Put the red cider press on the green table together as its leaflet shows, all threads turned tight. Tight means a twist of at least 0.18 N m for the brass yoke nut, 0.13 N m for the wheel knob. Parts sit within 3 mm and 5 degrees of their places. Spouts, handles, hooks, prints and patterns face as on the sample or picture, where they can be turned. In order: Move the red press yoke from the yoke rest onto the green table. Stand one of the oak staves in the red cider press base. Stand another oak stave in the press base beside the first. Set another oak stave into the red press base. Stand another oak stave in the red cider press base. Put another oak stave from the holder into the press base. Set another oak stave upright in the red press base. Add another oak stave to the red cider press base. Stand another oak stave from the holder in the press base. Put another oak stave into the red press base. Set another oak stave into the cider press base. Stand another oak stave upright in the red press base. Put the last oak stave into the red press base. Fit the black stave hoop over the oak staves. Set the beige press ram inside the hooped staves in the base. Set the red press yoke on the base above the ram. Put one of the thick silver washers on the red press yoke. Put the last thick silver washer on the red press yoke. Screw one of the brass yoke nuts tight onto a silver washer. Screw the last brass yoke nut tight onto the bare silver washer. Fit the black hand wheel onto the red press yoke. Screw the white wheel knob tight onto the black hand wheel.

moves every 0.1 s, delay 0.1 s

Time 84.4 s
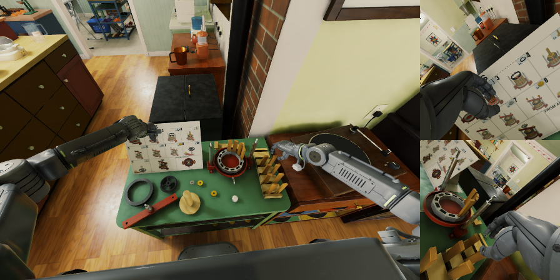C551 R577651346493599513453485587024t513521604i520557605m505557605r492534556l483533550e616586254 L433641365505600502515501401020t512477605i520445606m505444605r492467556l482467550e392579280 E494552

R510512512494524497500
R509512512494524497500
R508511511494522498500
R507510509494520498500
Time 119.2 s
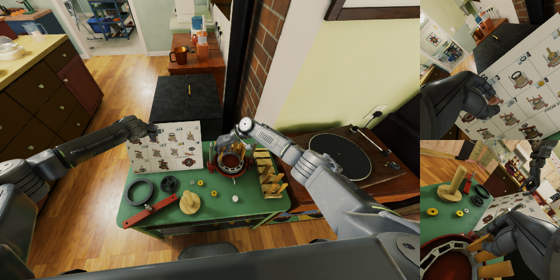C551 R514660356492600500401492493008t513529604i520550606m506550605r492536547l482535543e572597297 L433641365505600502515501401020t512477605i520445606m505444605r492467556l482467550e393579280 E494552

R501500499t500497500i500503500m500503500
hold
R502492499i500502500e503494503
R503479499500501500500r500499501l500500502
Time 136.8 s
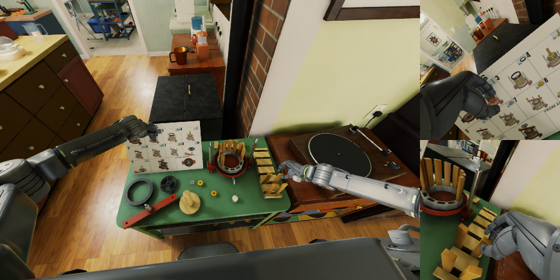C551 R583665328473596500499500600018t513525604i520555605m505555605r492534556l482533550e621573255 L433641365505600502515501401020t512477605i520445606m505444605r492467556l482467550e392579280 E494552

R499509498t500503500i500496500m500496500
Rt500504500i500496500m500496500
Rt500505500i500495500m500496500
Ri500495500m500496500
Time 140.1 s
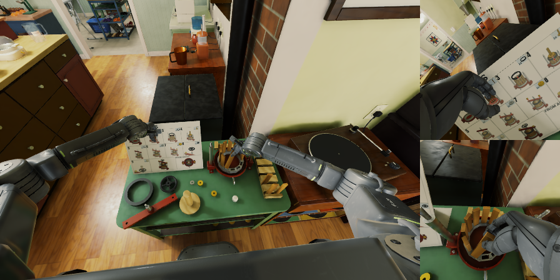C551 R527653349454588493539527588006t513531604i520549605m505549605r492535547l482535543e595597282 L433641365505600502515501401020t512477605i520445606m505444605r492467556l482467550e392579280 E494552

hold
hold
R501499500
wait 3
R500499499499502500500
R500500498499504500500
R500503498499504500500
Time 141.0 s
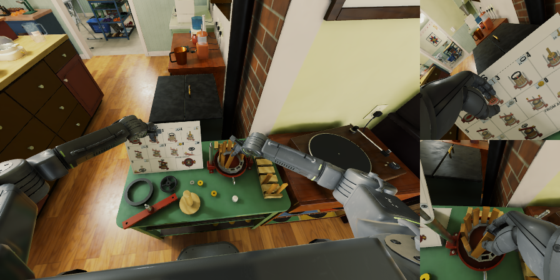C551 R527653349454588493540527588006t513531604i520549605m505549605r492535547l482535543e595597282 L433641365505600502515501401020t512477605i520445606m505444605r492467556l482467550e392579280 E494552

R500505498
R500506499
R501505499
R503503500
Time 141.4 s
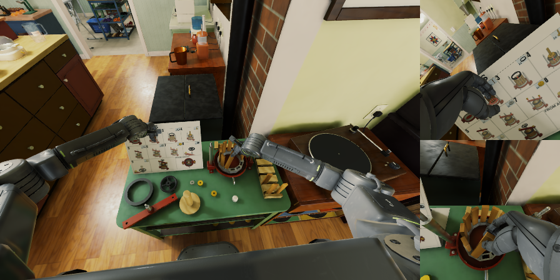C551 R527655349453588494543528586006t513531604i520549605m505549605r492535547l482535543e594598281 L433641365505600502515501401020t512477605i520445606m505444605r492467556l482467550e392579280 E494552

R505502501
R506501501
hold
R499499496504500495500
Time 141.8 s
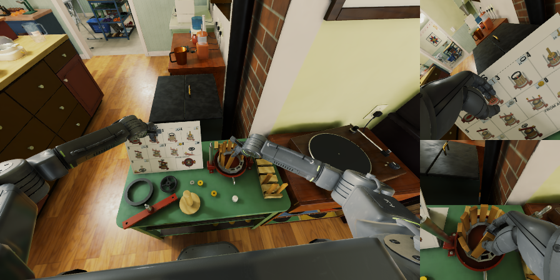C551 R528656349454588494543528586006t513531604i520549605m505549605r492535547l482535543e594598281 L433641365505600502515501401020t512477605i520445606m505444605r492467556l482467550e392579280 E494552

R492497492508500490500
R486497488511500487500
R484497487512500486500
R484499487511500486500
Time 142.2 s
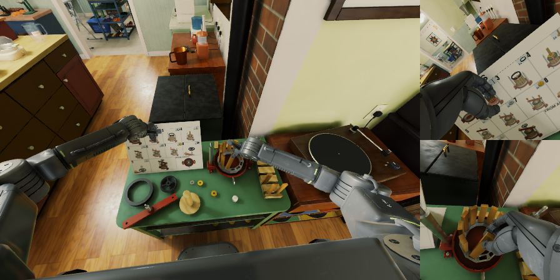C551 R527655348461592500545519587006t513531604i520549605m505549605r492535547l482535543e593600281 L433641365505600502515501401020t512477605i520445606m505444605r492467556l482467550e392579280 E494552

R486499488510500488500
R490500491507500491500
R494502495
R497510497
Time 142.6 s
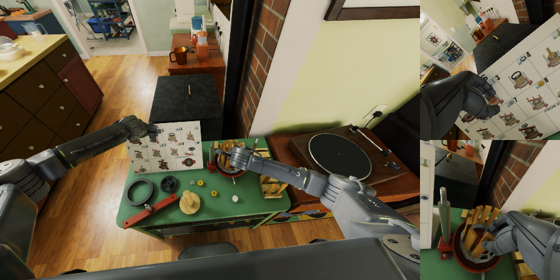C551 R522655345475596510546502589006t513531604i520549605m505549605r492535547l482535543e588603281 L433641365505600502515501401020t512477605i520445606m505444605r492467556l482467550e393579280 E494552

R498517498e494504500
R499515498
R500509499
hold
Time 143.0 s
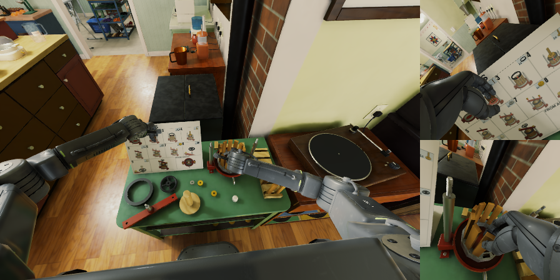C551 R521660344477597512546501589006t513531604i520549605m505549605r492535547l482535543e586605281 L433641365505600502515501401020t512477605i520445606m505444605r492467556l482467550e393579280 E494552

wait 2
R500500499t501508497i499496499m500496498r499501499
Rt500503499i500499499m500498499r500501500
Rt500499500i500501500m500501500r500499500
R500500499t500499500r500499500
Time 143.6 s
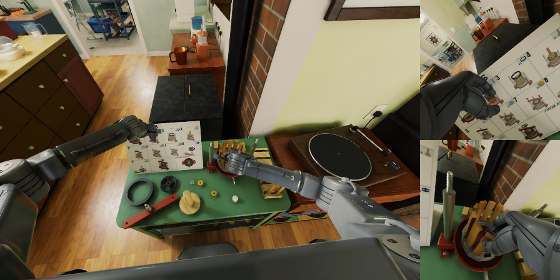C551 R521661344477597512546501589007t513530604i520550605m505550605r492536547l482535543e586605281 L433641365505600502515501401020t512477605i520445606m505444605r492467556l482467550e393579280 E494552

Rt500498500i500502500m500502500
Rt500498500i500503500m500503500
Rt500494500i500505500m500505500r500500501l500500501
Rr500499503
Rl500498504
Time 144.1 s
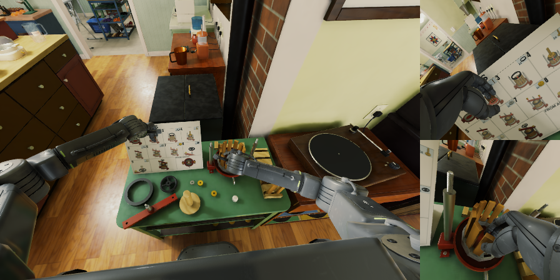C551 R521661344477597512546501589016t512526605i520554605m505554605r492535548l482535543e586605281 L433641365505600502515501401020t512477605i520445606m505444605r492467556l482467550e393579280 E494552

R501492499r500499506l500499503
R501480499l501499505
R511473496500498500500t500498500i500502500m500502500l501499503
R528475490500494500500r500500502
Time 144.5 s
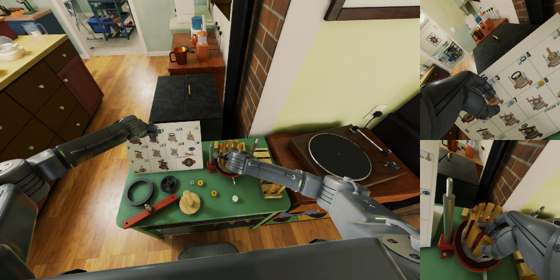C551 R522658344476596512546501589020t512523604i520556605m505556605r492533554l482533548e587604281 L433641365505600502515501401020t512477605i520445606m505444605r492467556l482467550e393579280 E494552

R545482484500491500500t500498500l500500501e548471482
R556491481501489500500l500500501e554465475
R561497479501488500500
R562502479500487500500
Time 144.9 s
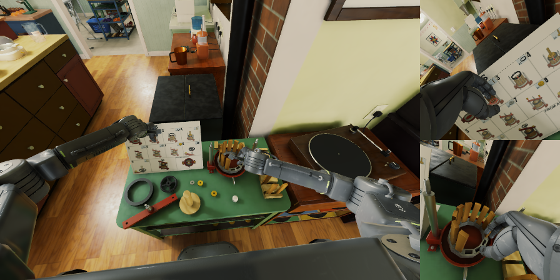C551 R536652339476596510537500593024t512521604i520557605m505558605r492533555l482533550e600597276 L433641365505600502515501401020t512477605i520445606m505444605r492467556l482467550e392579280 E494552

R562503478500487500500
R562504479500488499500
R558506480500489499500
R551509482500490499500
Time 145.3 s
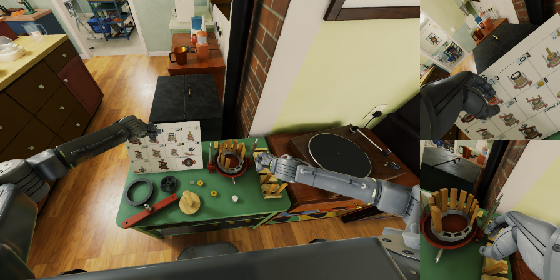C551 R556653333475597507523499597024t512521604i520557605m505558605r492533555l482533550e615583265 L433641365505600502515501401020t512477605i520445606m505444605r492467556l482467550e392579280 E494552

R539512486500491500500
R526514490500493500500
R515512494
R507508497
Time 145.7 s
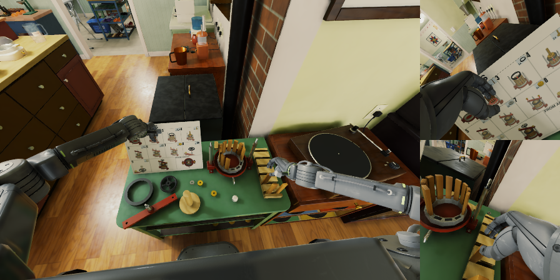C551 R568658328475597504514499599024t512521604i520557605m505558605r492533555l482533550e620574259 L433641365505600502515501401020t512477605i520445606m505444605r492467556l482467550e392579280 E494552

hold
hold
hold
R499510498500499500500
R499519498t500503500i500498500m500498500
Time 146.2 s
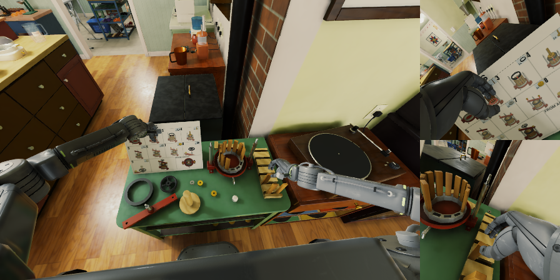C551 R569659328475597504513499599024t512521604i520557605m505558605r492533555l482533550e620574258 L433641365505600502515501401020t512477605i520445606m505444605r492467556l482467550e392579280 E494552

R500526498t500505500i500496500m500495500
R500525499
R500518499t500504500i499496500m500495500
Rt500504500i499496500m500495500
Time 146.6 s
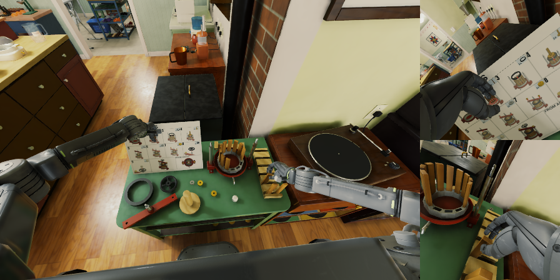C551 R569666328474597503512500599016t512525604i520554605m505554605r492533555l482533550e619579258 L433641365505600502515501401020t512477605i520445606m505444605r492467556l482467550e392579280 E494552

Rt500504500i500496500m500495500
Rt500504500i500496500m500495500
Rt500505500i500496500m500495500
Rt500499500i500495500m500500499
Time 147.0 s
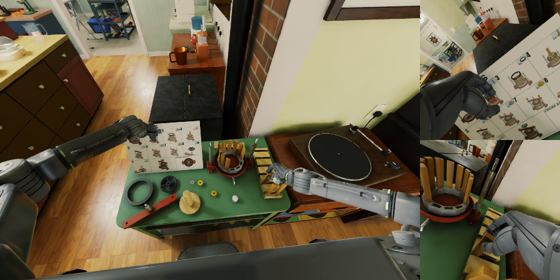C551 R569669328474597504512500599008t513529605i520550605m505549605r492533555l482533550e618581259 L433641365505600502515501401020t512477605i520445606m505444605r492467556l482467550e392579280 E494552

R500492499t500502499i500498500m500499499
R499480499t501507497m500497498
R491470501502498501500t501513496i499498498m499494498r500500498l500500498
R475465504506495502500t502515496i499495498m499493498e503489504
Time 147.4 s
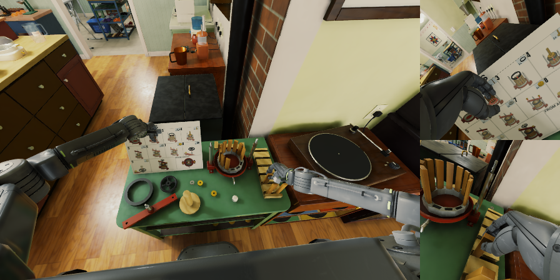C551 R569666328475597504512500599007t512528605i520548606m506548605r492533555l482533550e618579258 L433641365505600502515501401020t512477605i520445606m505444605r492467556l482467550e392579280 E494552

R459468507510493504500t501513496r500500497l501500498
R447472510512492506500i499494498m500493497l501501498
R441477512513491507500r500500498
R439480513514490507500r500500498l500500498
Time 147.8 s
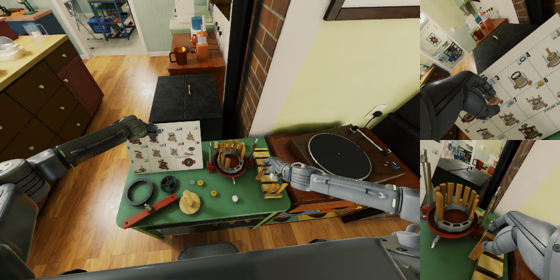C551 R559656330471595510506491599005t513530604i520549606m505548606r492533552l483533547e619578260 L433641365505600502515501401020t512477605i520445606m505444605r492467556l482467550e392579280 E494552

R441485512513491507500
R447489510511492507500r500500498l500500498
R459497507508494505500
R475506504505496503500e486519506
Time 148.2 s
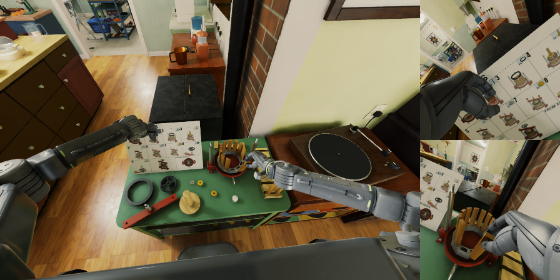C551 R539651335462590520497477597005t513530605i520548605m506548606r492533550l482533545e613587263 L433641365505600502515501401020t512477605i520445606m505444605r492467556l482467550e392579280 E494552

R488510502r500501498l500501499e490512504
R496508500
R498504499
hold
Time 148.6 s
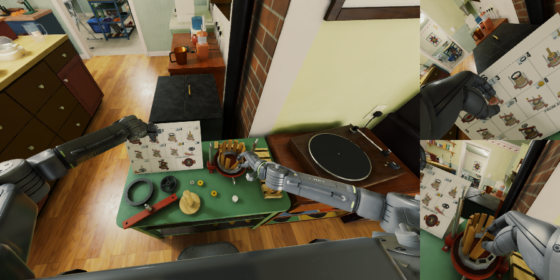C551 R533653337459589523494473596005t513530605i520548605m506548606r492534548l482534544e609593264 L433641365505600502515501401020t512477605i520445606m505444605r492467556l482467550e392579280 E494552

hold
Rr499501499l500501499
R500500499501500500500
R501500498504501500500
R501501497506501500500
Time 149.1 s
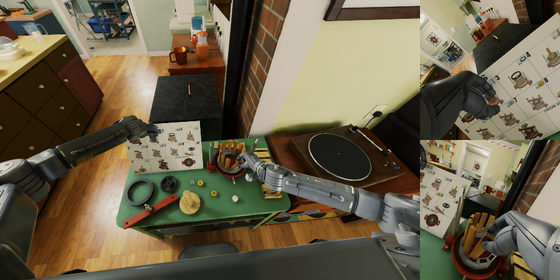C551 R532653337459588523494473596005t513530605i520548605m506548606r491535547l482535543e609593264 L433641365505600502515501401020t512477605i520445606m505444605r492467556l482467550e393579280 E494552

R501503498506501500500
R500505498
R500505499
R500504499
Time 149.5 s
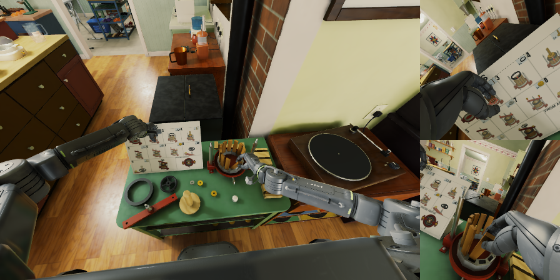C551 R533654337460587528495467594005t513530605i520548605m506548606r491535547l482535543e608596262 L433641365505600502515501401020t512477605i520445606m505444605r492467556l482467550e392579280 E494552

R502503497
R503502496
R505501495
R504500496499500500500
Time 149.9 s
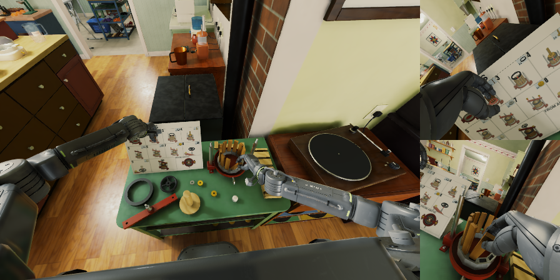C551 R533656336460587528495467594005t513530605i520548605m506548606r491535547l482535543e608596261 L433641365505600502515501401020t512477605i520445606m505444605r492467556l482467550e393579280 E494552

R500499502495501497500
R494498509490500494500
R491497514486500491500
R489498515484500490500
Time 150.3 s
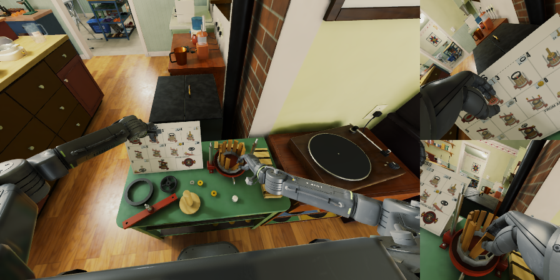C551 R533656337462589525495471596005t513530605i520548605m506548606r491535547l482535543e608595264 L433641365505600502515501401020t512477605i520445606m505444605r492467556l482467550e392579280 E494552

R490498514484500490500
R490499512486499491500
R493499508490499494500
R496501505
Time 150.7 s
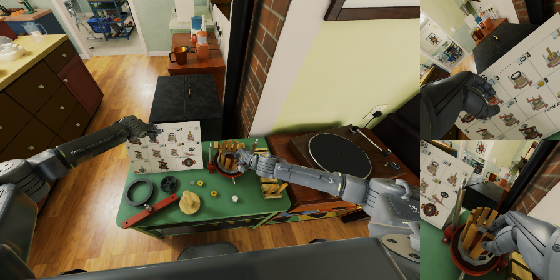C551 R530656341472596508493489599005t513530605i520548605m506548606r491535547l482535543e605592275 L433641365505600502515501401020t512477605i520445606m505444605r492467556l482467550e393579280 E494552

R497509502
R498517501
R499516500
hold
